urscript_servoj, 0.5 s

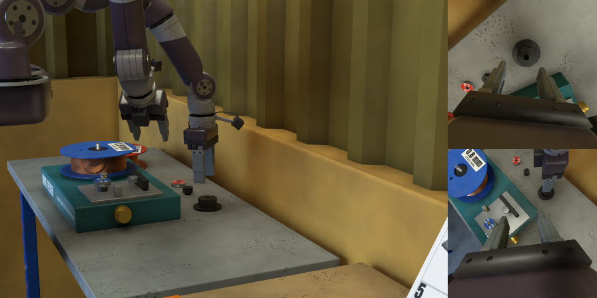R joints -21 16 56 103 138 36 6, 387 29 217, 34 55 -77, 85 -52 0, 54. L joints -9 76 3 69 -1 30 148, 550 114 84, 3 0 -100, -66 -75 -2, 60. Torso joints 882. Base. Camera -93 -1454 527, 40 89 -22, 91 -41 0
servoj([-0.3660, 0.2805, 0.9691, 1.7910, 2.4071, 0.6223, 0.1027]) # right
rq_move(108) # right
servoj([-0.1556, 1.3219, 0.0558, 1.2110, -0.0166, 0.5253, 2.5894]) # left
rq_move(93) # left
set_torso([0.882])
set_base([0.000, 0.000, 0.0000])

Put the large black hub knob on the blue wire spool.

servoj([-0.3623, 0.2819, 0.9679, 1.7913, 2.4013, 0.6234, 0.1040]) # right
servoj([-0.1684, 1.4442, 0.0188, 1.0685, -0.0018, 0.6087, 2.6191]) # left
set_base([0.000, 0.000, 0.0002])
